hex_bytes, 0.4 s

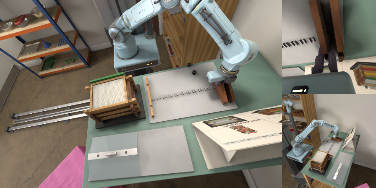R 280 586 357, 0 100 -1, 99 0 12, 11. Base. Camera 650, -16 86 49, 98 19 0

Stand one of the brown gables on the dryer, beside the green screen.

806701586800800800FFF800800800
